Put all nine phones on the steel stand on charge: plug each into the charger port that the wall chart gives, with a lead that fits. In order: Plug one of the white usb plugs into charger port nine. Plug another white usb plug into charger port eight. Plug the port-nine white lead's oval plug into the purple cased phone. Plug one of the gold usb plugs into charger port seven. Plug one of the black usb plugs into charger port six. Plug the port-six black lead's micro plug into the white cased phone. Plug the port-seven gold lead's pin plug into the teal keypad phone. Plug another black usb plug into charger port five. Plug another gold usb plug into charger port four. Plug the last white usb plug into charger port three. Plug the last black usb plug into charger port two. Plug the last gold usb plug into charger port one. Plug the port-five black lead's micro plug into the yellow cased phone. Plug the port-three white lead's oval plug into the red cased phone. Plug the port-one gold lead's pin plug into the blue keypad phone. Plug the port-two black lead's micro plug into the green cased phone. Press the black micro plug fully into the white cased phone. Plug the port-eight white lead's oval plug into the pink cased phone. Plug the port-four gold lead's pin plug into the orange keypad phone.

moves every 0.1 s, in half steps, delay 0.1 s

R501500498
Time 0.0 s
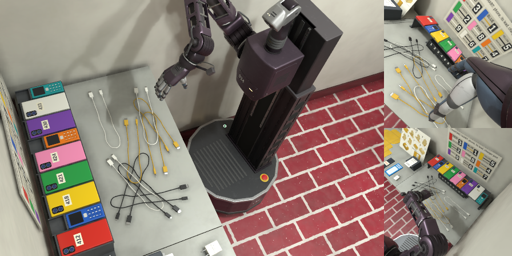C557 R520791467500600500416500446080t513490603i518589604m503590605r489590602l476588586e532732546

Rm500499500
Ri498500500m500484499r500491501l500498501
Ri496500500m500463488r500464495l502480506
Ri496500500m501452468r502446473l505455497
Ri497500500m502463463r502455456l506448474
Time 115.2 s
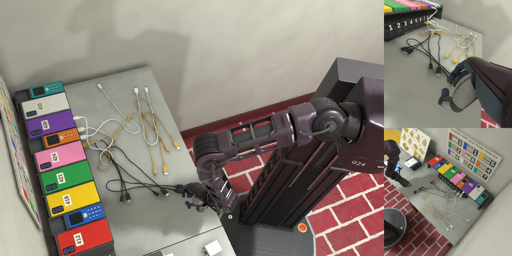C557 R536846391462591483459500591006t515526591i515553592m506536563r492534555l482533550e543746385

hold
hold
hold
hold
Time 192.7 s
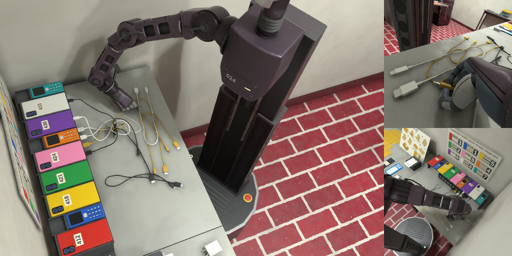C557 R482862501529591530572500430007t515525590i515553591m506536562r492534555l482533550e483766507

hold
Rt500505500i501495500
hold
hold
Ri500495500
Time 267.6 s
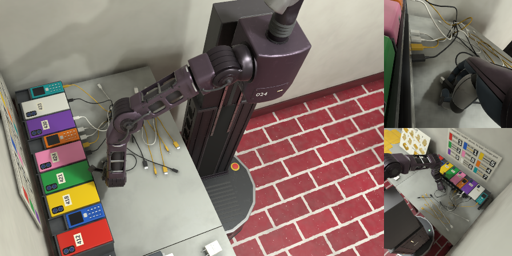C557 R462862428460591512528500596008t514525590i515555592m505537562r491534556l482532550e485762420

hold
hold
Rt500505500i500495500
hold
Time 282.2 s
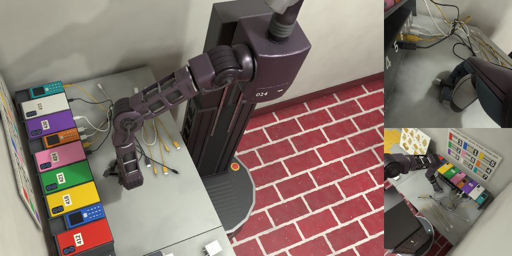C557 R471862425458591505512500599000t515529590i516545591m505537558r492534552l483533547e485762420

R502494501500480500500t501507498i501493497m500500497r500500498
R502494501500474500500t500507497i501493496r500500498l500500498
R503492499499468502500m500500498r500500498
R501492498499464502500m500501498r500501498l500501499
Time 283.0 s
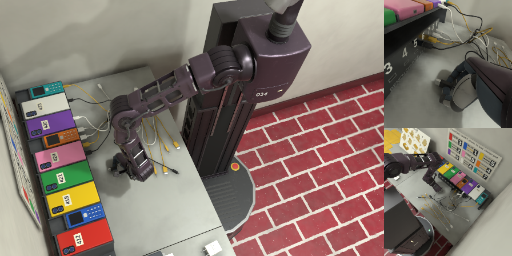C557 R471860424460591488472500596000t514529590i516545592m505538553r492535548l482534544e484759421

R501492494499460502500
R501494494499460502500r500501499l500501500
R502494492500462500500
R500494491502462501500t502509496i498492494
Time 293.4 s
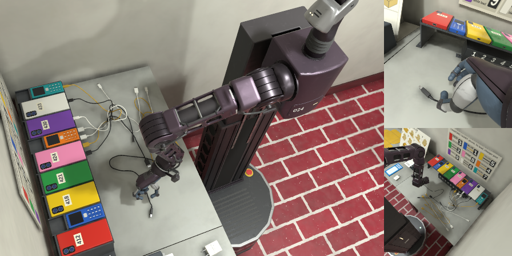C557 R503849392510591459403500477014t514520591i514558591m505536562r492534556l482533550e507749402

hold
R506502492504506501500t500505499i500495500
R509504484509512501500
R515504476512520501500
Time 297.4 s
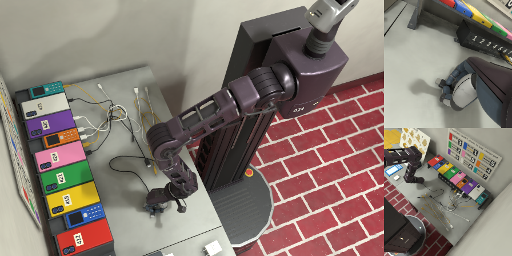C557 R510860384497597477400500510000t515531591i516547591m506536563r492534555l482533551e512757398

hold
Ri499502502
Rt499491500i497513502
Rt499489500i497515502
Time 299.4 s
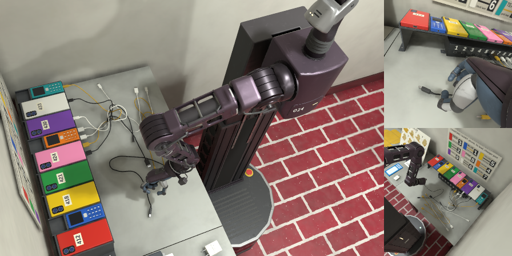C557 R509845394496591458400500510012t514522591i514557591m506536563r492534555l482533551e508748400

R489510477497500473500
R489514475496500468500t500501499i500498499m500500499l500500499
R489518475497498463500t501506497i501494497m500500498r500500499l500500498
R488522479498498462500t500499499i500498499m499500500r500500501l500500499
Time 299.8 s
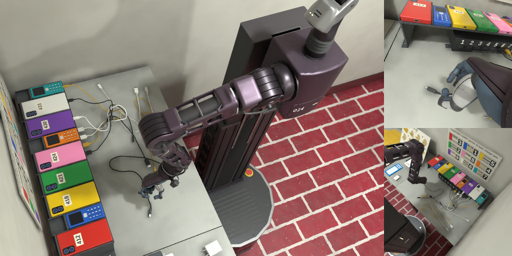C557 R507847390512589456402518510006t515526590i515552591m506536563r492534555l482533550e507743398

R488524482498498462500t500505498i501493498m500500498r500500499l501500499
R490526483497498463500t499498502i499503502m500500501r500500501l501500501
R494524488498498469500
R496522495500500476500t500498502l500500501
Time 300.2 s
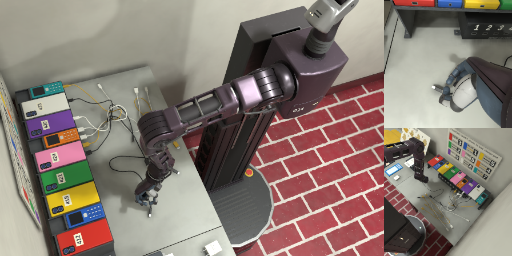C557 R505852386536581454410544507000t515529589i516547590m505536561r492534555l482533549e507742398

R500520497500500483500
R500520497499500492500
R501518498500500497500
R501514498
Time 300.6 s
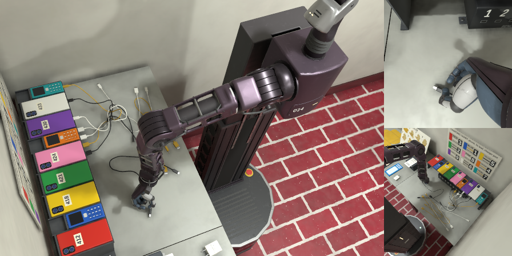C557 R505856385546575454417555507004t515527591i515552592m505536562r492534556l482533550e507745401

hold
R503502500
hold
hold
R506504499500500503500
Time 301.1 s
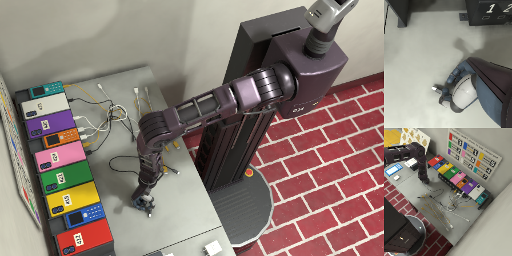C557 R504858385547575454417555507004t515527591i515552592m505536562r492534556l482533550e507747401

R506508499501500506500
R508506499500500510500
R510506500501500513500i500502501
R511504498501500508500
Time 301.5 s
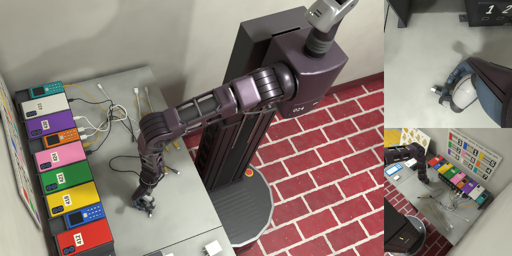C557 R505859385543577454415552507004t515527591i515551591m505536562r492534556l482533550e507748401

R514504498502500504500
R515504496501500506500i499502501
R517504497500500507500
R517504497501500513500
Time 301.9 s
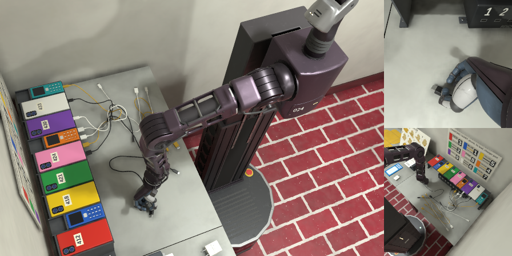C557 R506859385538580454412547507004t515527591i515552591m505536562r492534556l482533550e508749400

R516504499502500518500i499502501
R516504499503500524500
R516504499502500528500
R512504501503500530500
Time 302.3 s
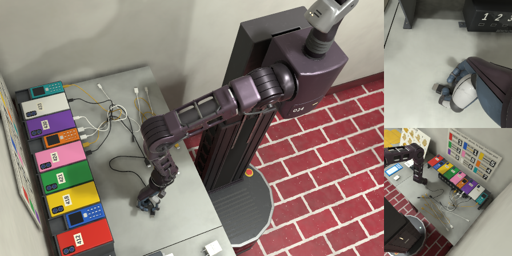C557 R508860385528585455407535508005t515527591i515553592m505536562r492534556l482533550e509751400

R509504501503500527500i500499500
R507504500503500524500
R507504500501500526500
R508506499503500530500t498498501
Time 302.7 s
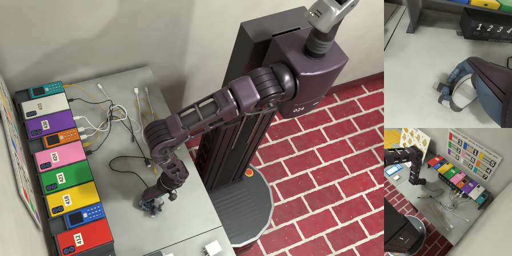C557 R509860385512589456402517508004t516528590i515553592m505536562r492534556l482533550e511755400

R510508500503500530500
R507508500503500524500t497497502
R504510501501500516500
R503510500t496495504
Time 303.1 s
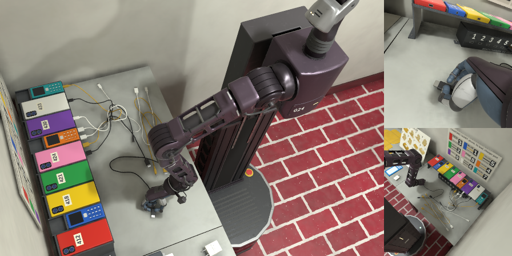C557 R509861385495591458400498508002t517530588i515553592m505536562r492534556l482533550e514761400

Rt495494504
Rt494493505
hold
Rt493492506
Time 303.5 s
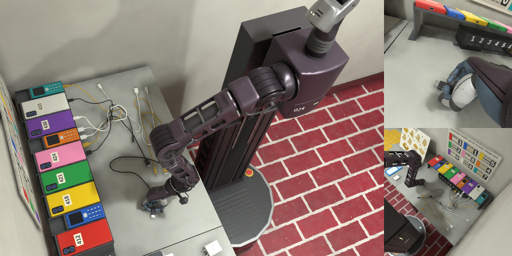C557 R509861385492590458400495508002t517530587i515553592m505536562r492534556l482533550e514762400

hold
Rt493492506
Rt493488507i500501500
R504510501501500498500t492488507
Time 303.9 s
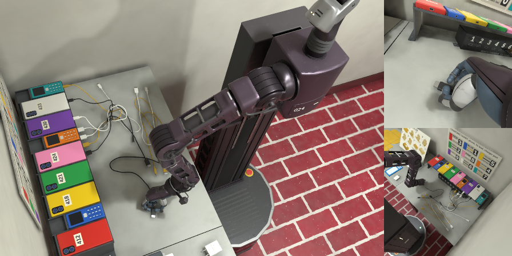C557 R509860384492590458400495508003t516529588i515553592m505536562r492534556l482533550e514762400

Rt492487507
R507512500t492487506
Rt492486505i500500499
R508514499
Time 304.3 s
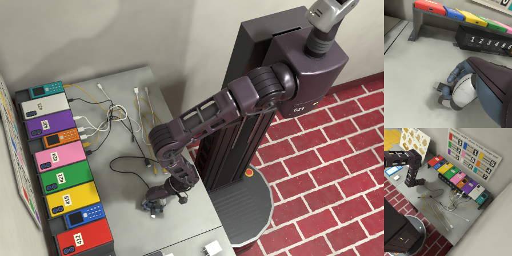C557 R509860385492590458400495508004t515528590i515554592m505536562r492534556l482533550e514761400

Rt492487504
R507514500
Rt493488503
hold
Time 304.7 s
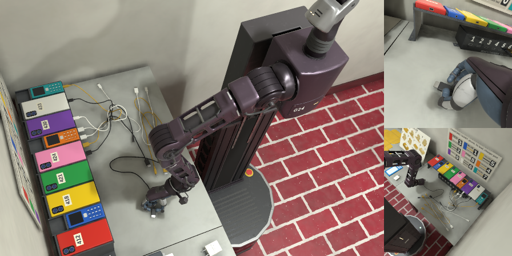C557 R509860384492590458400495508007t514525589i515554591m505536562r492534556l482533550e514762400

Rt494490502
Rt500501499
Rt501503500
Rt502504500
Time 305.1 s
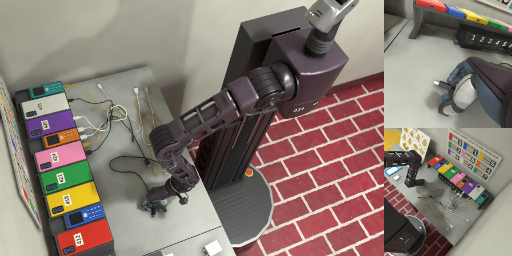C557 R510861385493591458400496508015t510517590i515554591m505536562r492534556l482533550e514762400

Rt502504499
hold
Rt502502499
Rt501501500
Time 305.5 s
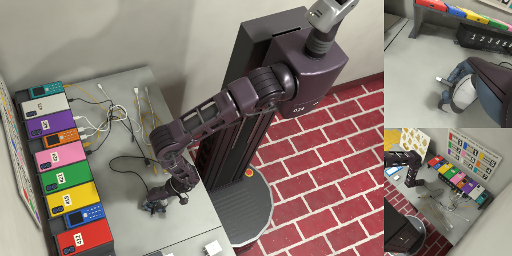C557 R510862385493591458400496508010t513522589i515554591m505536562r492534556l482533550e515763400

Rt501501501
R503500500498500499500t500500502i499502500
R504498498498500496500
R506498499500500490500i500502500m499501501
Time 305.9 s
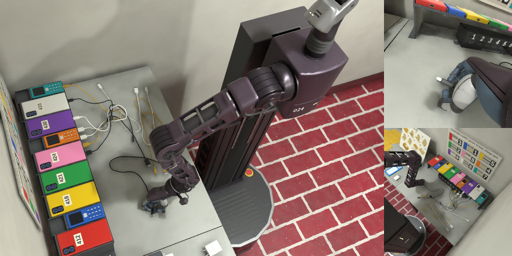C557 R510862385493590458400496508009t514523589i515554591m505536562r492534556l482533550e515763400

R503496500500500480500
R500494500497500473500
R500494500498500469500
R499496502497500466500
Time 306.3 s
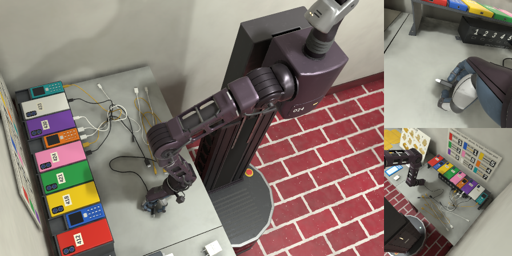C557 R510861384504590457401508508011t514523590i515556591m505537563r492534556l482533550e512759400

R497496500497500466500m501499500
R497496500500500473500
R500496500500500486500
hold
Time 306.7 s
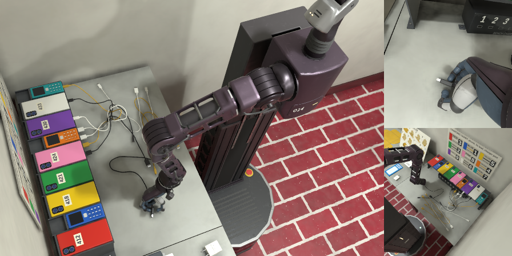C557 R510860384524586455405531508010t514523590i515556591m505536563r492534556l482533550e510752400

hold
R497496500498500486500t500505500i500496501
R493494500497500473500t501503499i500498499m500500499
R489494502498500469500t501508497i501493497m500500498r500500498l500500498
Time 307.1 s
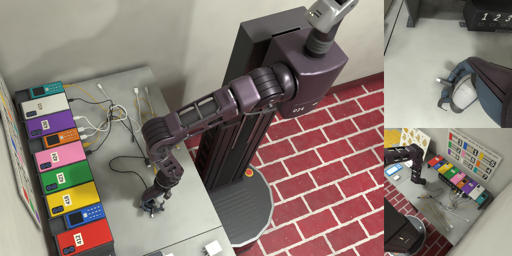C557 R510860384529584455407536508009t514523590i515555591m506536563r492534556l482533550e509751400

R492494501498500472500t501513494i502488494m500500497
R493496503500500483500t502515493i503486493m500500497r500500497l501500498
Rt500496502i500502502m500500501r500500501l500500501
Rt500501499i500497499m500500501r500501500l501500500
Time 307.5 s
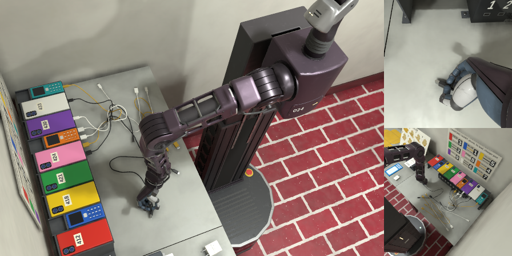C557 R509859385544577454415553507000t515531588i516549589m506536560r492534554l482533548e508748400

Rt501506496i502492496m500500498r500501498l500501498
Rt499498502i499503502m500501502r500500501l500500501
Rt500497502i499504503m500500502
Rt499496502i498505503r500500502l500500501
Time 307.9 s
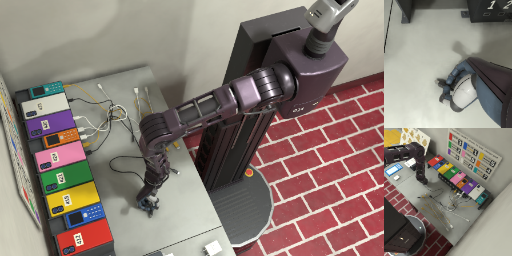C557 R508859385544577454415553507000t515530589i517547589m506536559r492534553l482533547e508748400

Rt500498501i499502501r500500501l500500501
hold
hold
hold
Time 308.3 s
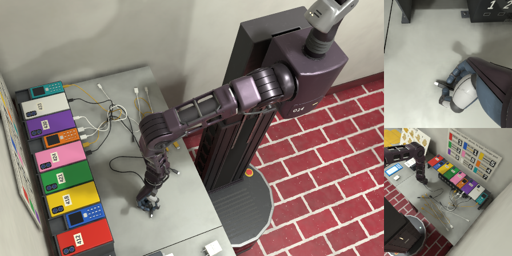C557 R509859385544577454415553507004t514527591i515552592m506536562r492534555l482533550e508748400

hold
hold
hold
R496498499500500497500t500499500i500502500
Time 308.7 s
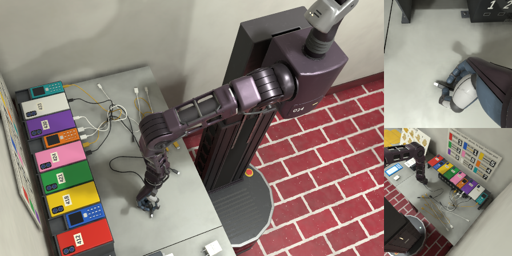C557 R509859385544577454415553507004t515527591i515552592m506536562r492534555l482533550e508748400

R490496500
R492496501
R497498500
hold
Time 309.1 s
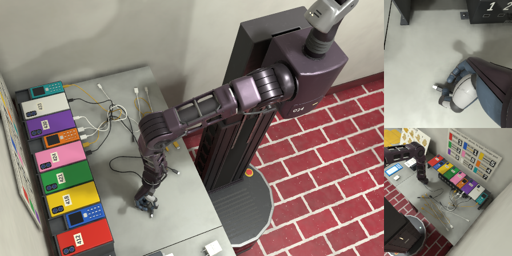C557 R507858385545576454416554507005t515526591i515553592m506536562r492534555l482533550e507747401

R501500498
hold
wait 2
R508500499500500503500
R513502499501500506500
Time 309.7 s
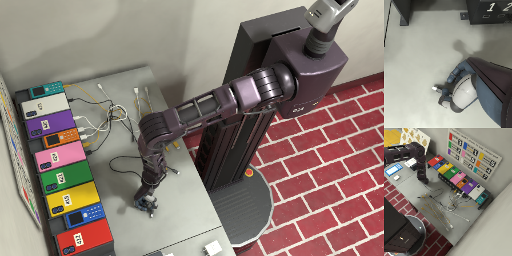C557 R506858385545576454416554507006t515526591i515553592m506536562r492534555l482533550e507747401

R510504500500500507500
R506506502500500507500
R504506501501500508500
R504506501502500511500
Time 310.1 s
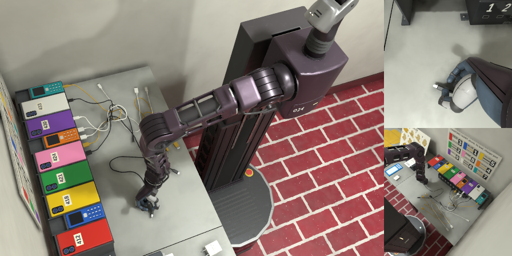C557 R508859385542578454414550507006t515526591i515553592m506536562r492534555l482533550e508748401

R506504499502500511500i499500500
R506504499501500508500
R507504497501500508500
R507504497501500508500t498503499
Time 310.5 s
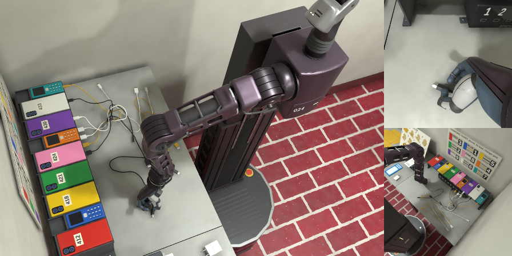C557 R508859385536581454411544507008t515524591i515553592m506536562r492534555l482533550e508749400

R507504497501500508500
R508502499500500510500t500501499
R508502499500500510500t501500500i500501500
R508502499
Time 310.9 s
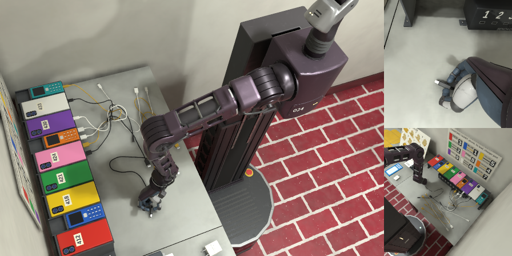C557 R509860385531584455408538508005t514526590i515553591m506536562r492534555l482533550e509750400

R506502499500500503500
hold
R503500500i500500501
hold
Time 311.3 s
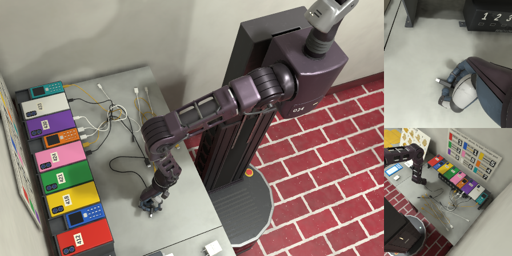C557 R509860385528585455407535508006t515526590i515553591m506536562r492534555l482533550e509751400

hold
hold
hold
R501496498500500490500
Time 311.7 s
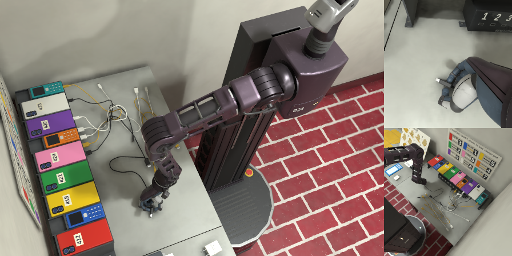C557 R509860385528585455407535508006t515526590i515553592m506536562r492534555l482533550e509751400

R501494498498500479500
R501490498496500475500
R500490500497500476500
R492490501
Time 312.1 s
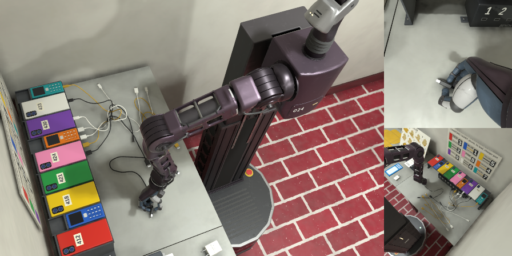C557 R510859384538580454411546507006t515526590i515553592m506536562r492534555l482533550e508749400

R482494502501500496500
R482498502
R487502501
R496506499
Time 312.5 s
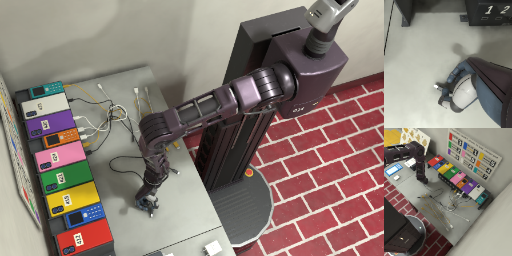C557 R507858385543578454414551507006t515526590i515553592m506536562r492534555l482533550e507747400

R502508501
R506506499
hold
R511504498
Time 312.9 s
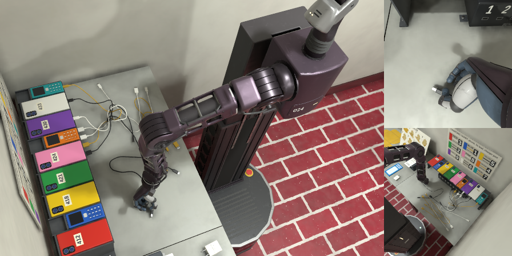C557 R506859385542578454414551507005t515526590i515553592m506536562r492534555l482533550e508748401

R514504498
R517504497i499501500
R517504497i499501500
R517506497500500503500
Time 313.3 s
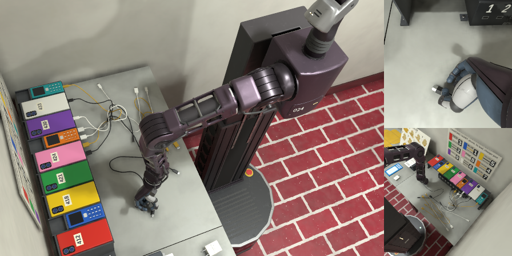C557 R507859385542578454414551507005t515526590i515552591m506536562r492534555l482533550e508748400

R518506498500500507500
R518506498501500513500
R518506498502500518500
R516506499503500520500
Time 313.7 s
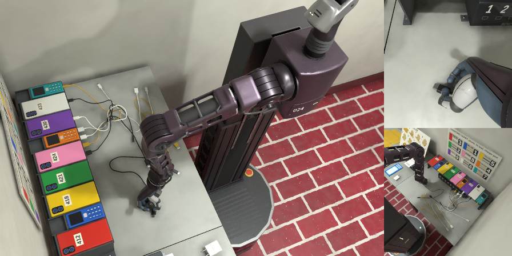C557 R509859384537581454411545507005t515526590i515552591m506536562r492534555l482533550e508749400

R516506499503500520500i499501501
R516506499502500518500i499501501
R516504499501500516500
R514504498500500510500
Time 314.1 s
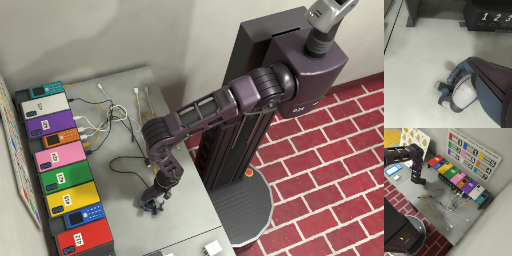C557 R511860384525586455406532508006t515526590i515554592m506536562r492534555l482533550e510752399

R510502500501500506500
R507502500
R506502499
Ri500499500
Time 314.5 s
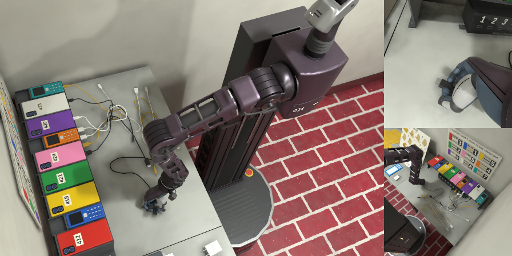C557 R512861384521587456404527508006t515526590i515554592m506536562r492534555l482533550e510754399

hold
hold
hold
R504502498500500507500
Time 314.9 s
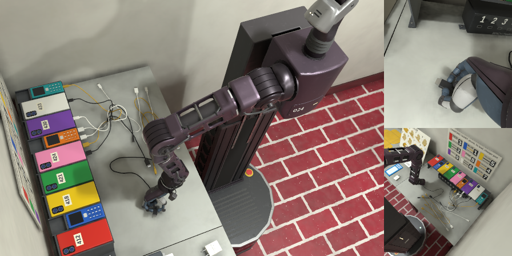C557 R512861384521587456404527508006t515526590i515553592m506536562r492534555l482533550e510754399

R504504498501500513500
R506504499502500518500
R506502499502500518500
R503502500
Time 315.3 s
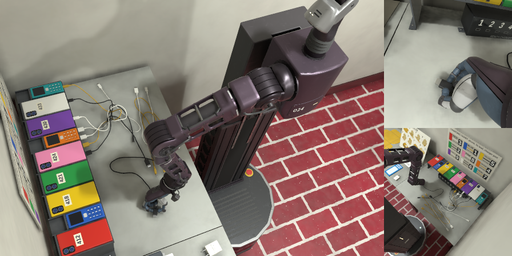C557 R512861384514589456402519508006t515526590i515553592m506536562r492534555l482533550e511756399

hold
hold
hold
R503502500502500511500
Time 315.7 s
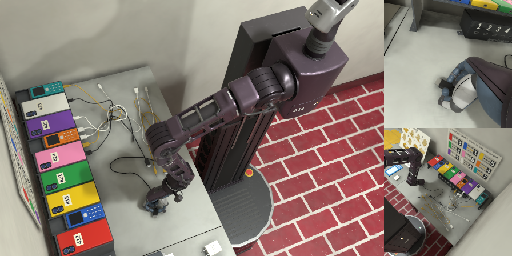C557 R512861384510590457401515508006t515526590i515553592m506536562r492534555l482533550e512757400

R503502500502500521500t499500500
R506504499503500524500
R504504501502500521500
R503502500501500513500
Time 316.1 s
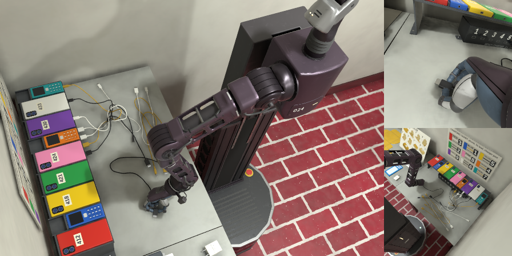C557 R512862384500591458400503508006t514526590i515553592m506536562r492534555l482533550e514761400

hold
hold
Rt500504501i501495500
Rt500504500
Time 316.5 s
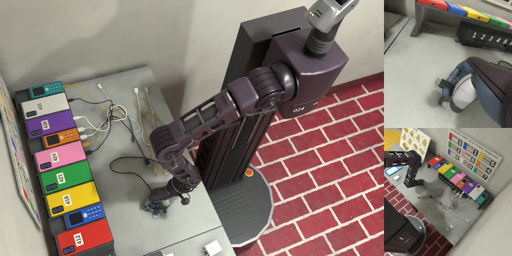C557 R512862384495591458400498508006t514526590i515553592m506536562r492534555l482533550e515763400

Rt500501500i500499499
Rt500505498i500495497m500500499r500500499l500500499
Rt501509496i502491495m500500497r500500497l501500498
Rt501511495i502489494
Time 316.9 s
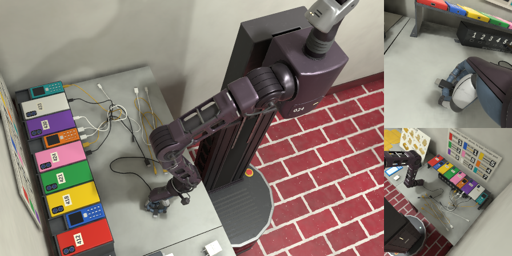C557 R512862384495591458400498508005t515526590i515552592m506536562r492534555l482533550e515763400

R503500500i502490495m500500497l501500498
R503494500m500500497r500500498l500500498
R503484500t501509496i502491496r500500498
R500472500500498497500t500506498i501494497m500500497r500500498l500500498
